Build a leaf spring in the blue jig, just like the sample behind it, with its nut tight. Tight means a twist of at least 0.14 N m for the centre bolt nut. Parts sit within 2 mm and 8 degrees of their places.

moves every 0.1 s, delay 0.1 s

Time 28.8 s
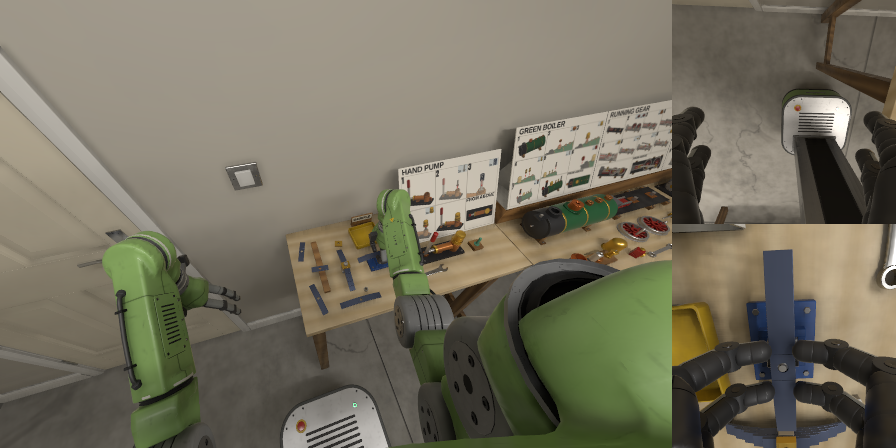C551 R538685365502600502530501405014t518484631i518514631m482515630r482484631e546625289 L424655298499600499594501534126t518574647i518426647m482426647r482574647e450617235

hold
R499503499
R499508499
R499509500
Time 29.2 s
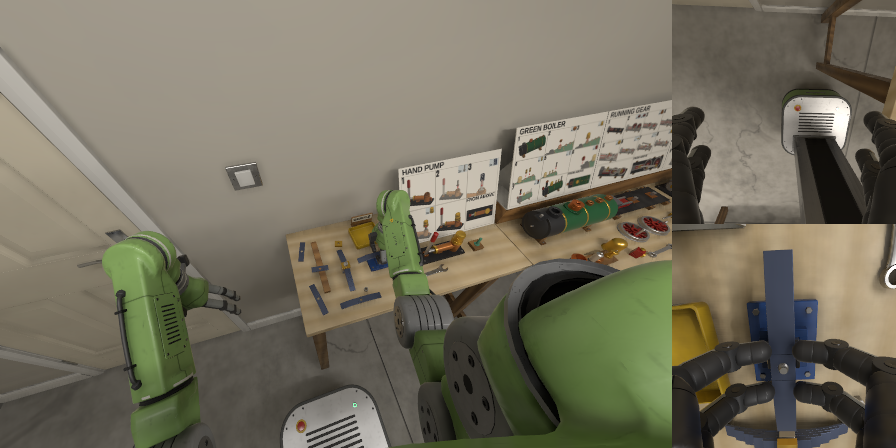C551 R538686365502600502530501405014t518484630i518514630m482515630r482485631e546626289 L424655298499600499594501534126t518574647i518426647m482426647r482574647e450617235

R499509499
R499509500
R500506500
R499505499
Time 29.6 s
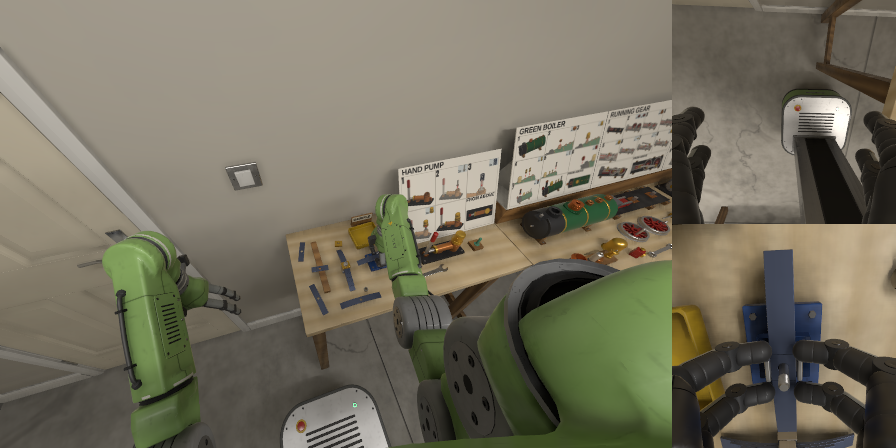C551 R538690365502600501530501405014t518484631i518515631m482515630r482485630e546627289 L424655298499600499594501534126t518574647i518426647m482426647r482574647e450617234

R499504498
hold
hold
Ri500498499m500497499r500503498
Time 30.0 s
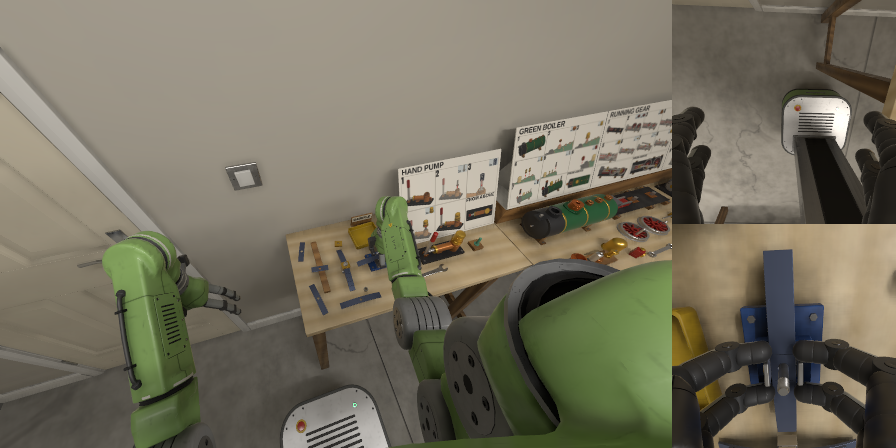C551 R538691365502600502530501405014t518484630i518515631m482515630r482485630e546628289 L424655298499600499594501534126t518574647i518426647m482426647r482574647e450617235

R499499499t500500501i500499500m500499500r500500501
Rt500499500i500501500m500501500r500499500
R499498498t500498500i500502500m500502500r500498500
R499497498t500497500i500503500m500503500r500497500
R499495499t500496500i500504500m500504500r500496500
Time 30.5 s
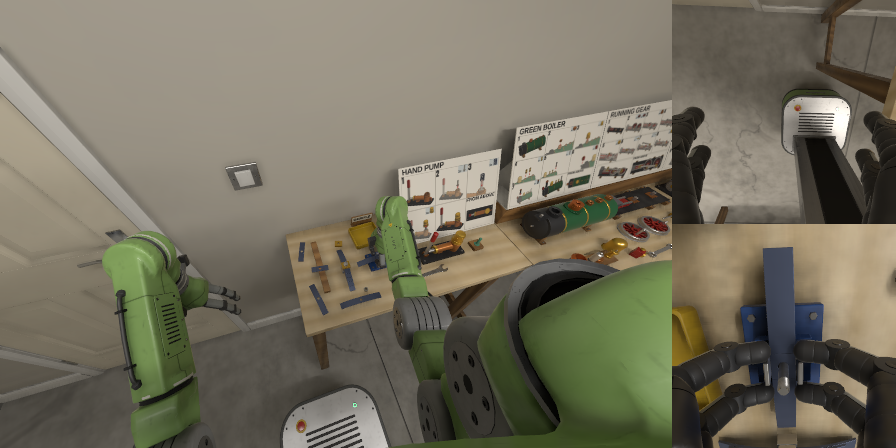C551 R538691365502600502530501405018t518482631i518516631m482517630r482483630e546628289 L424655298499600499594501534126t518574647i518426647m482426647r482574647e450617234

R500488500t500493500i500509500m500506500r500494500
R500480498t500495500i500508500
R496476489t500498500
R490479477501500500500i500501500
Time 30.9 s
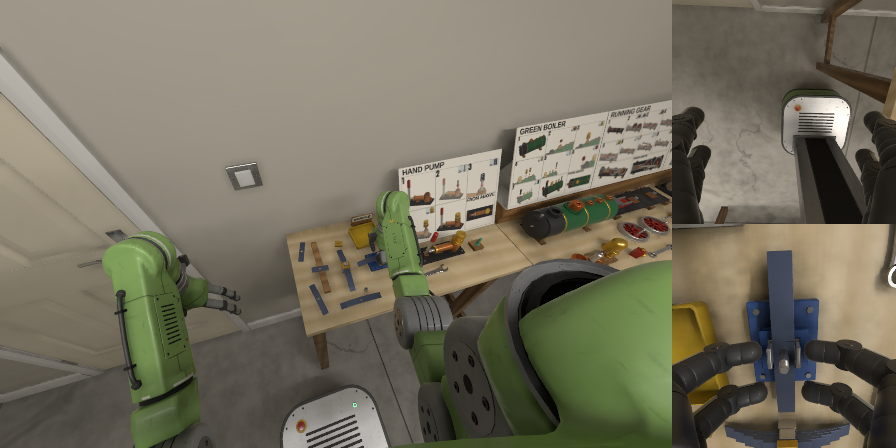C551 R537684363502600502530501405032t518476631i518524631m482522630r482478631e546626287 L424655298499600499594501534126t518574647i518426647m482426647r482574647e450617234

R483490463
R478501453501499501500
R476506450501499501500i500499500
R477507452
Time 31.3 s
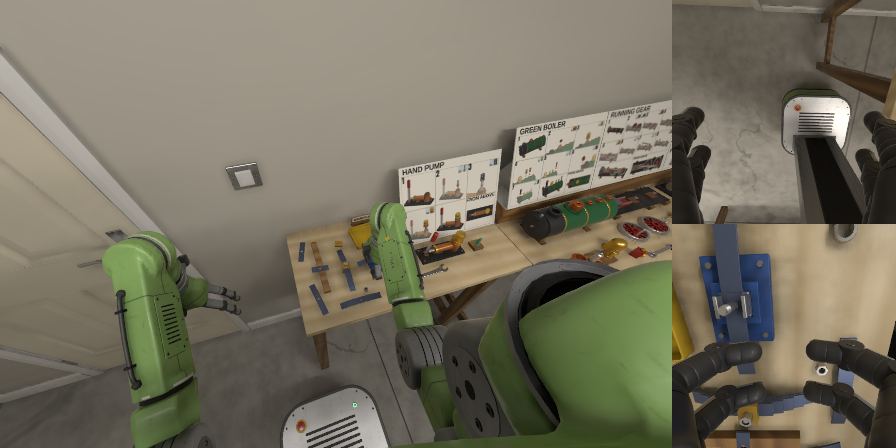C551 R529682345501600505531505405031t518477631i518524631m482523630r482477631e546628269 L424655298499600499594501534126t518574647i518426647m482426647r482574647e451617235

R480508458500500501500
R484508465
R488508473500499500500
R491506481
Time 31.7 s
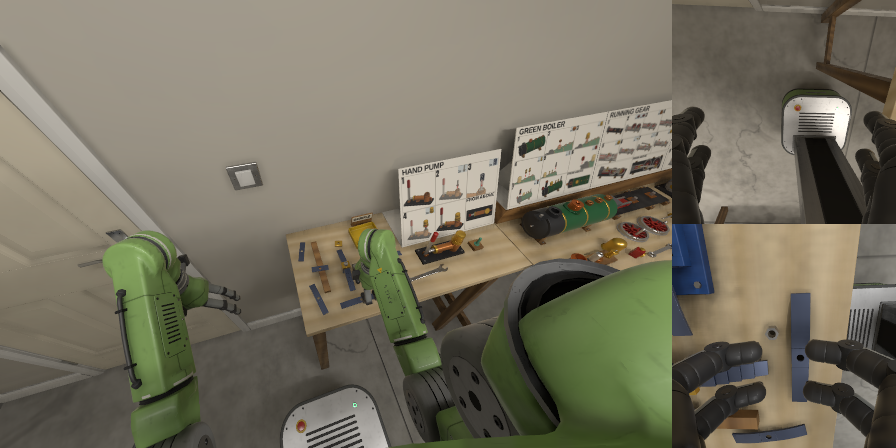C551 R522685330501600507531506405030t518477631i518524631m482523630r482477631e548630255 L424655298499600499594501534126t518574647i518426647m482426647r482574647e450617235

R495503489
hold
hold
hold
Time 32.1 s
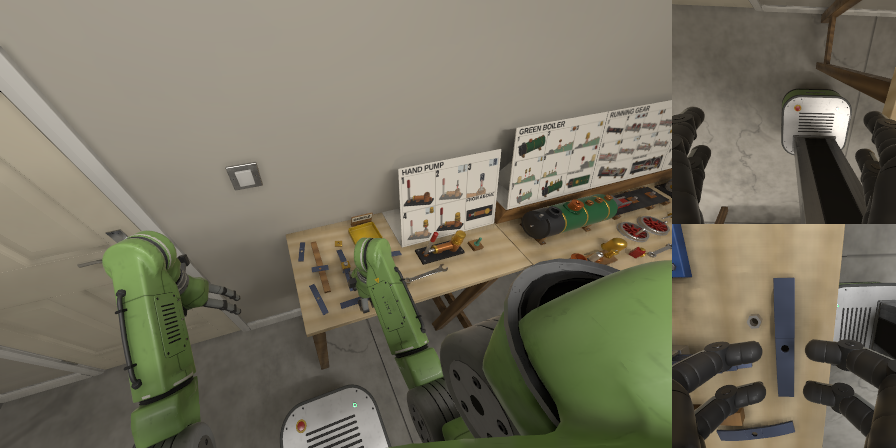C551 R520686327501600506532505405030t518477631i518524631m482523630r482477631e549630253 L424655298499600499594501534126t518574647i518426647m482426647r482574647e450617235

hold
R490500496
R479501493499501500500
R468504490498501500500
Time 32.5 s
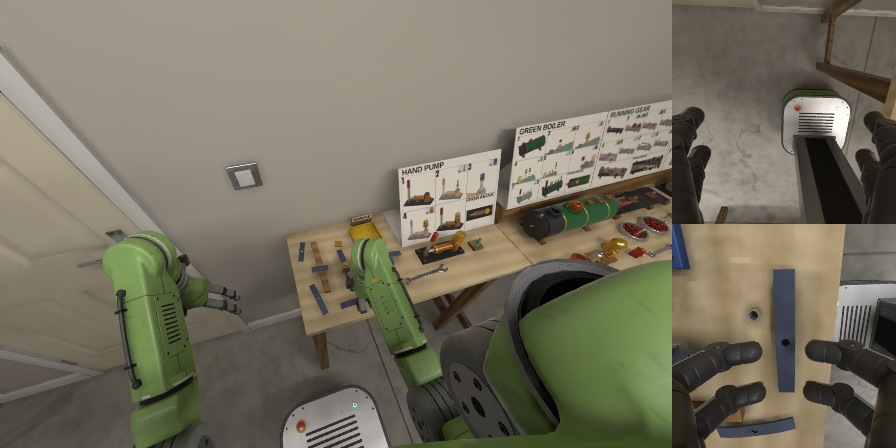C551 R516686326501600505531505405030t518477631i518524631m482523630r482477631e549631254 L424655298499600499594501534126t518574647i518426647m482426647r482574647e450617235

R462509489498500500500
R469516490498500500500
R481521493498500500500
R491520496
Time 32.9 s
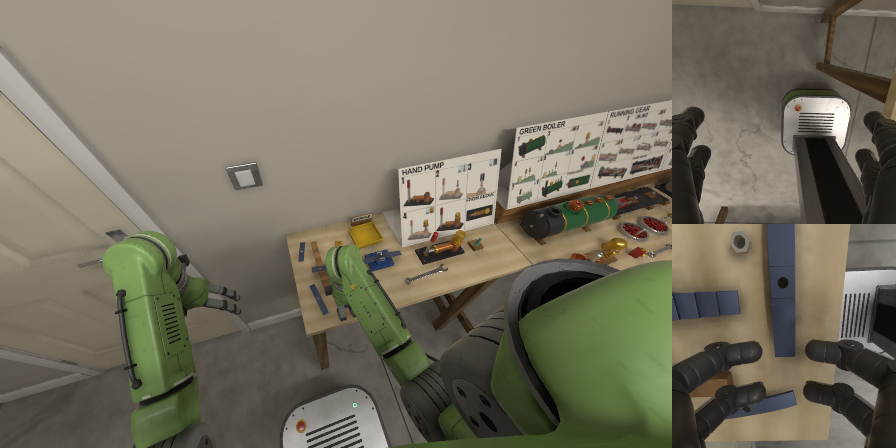C551 R503693322503600502531501405030t518477631i518524631m482523630r482477631e548634258 L424655298499600499594501534126t518574647i518426647m482426647r482574647e451617235

R498515499
R501508499
hold
hold
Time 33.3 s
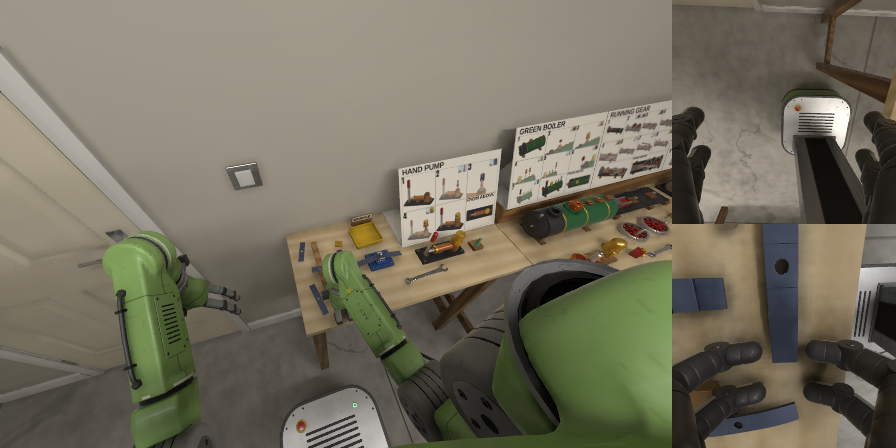C551 R502697322502600502531501405030t518477631i518524631m482523630r482477631e547635258 L424655298499600499594501534126t518574647i518426647m482426647r482574647e450617235

hold
Rt500505500i500495500m500495500r500505500
hold
Ri500495500r500505500
Rt500503500i500495500m500495500r500505500
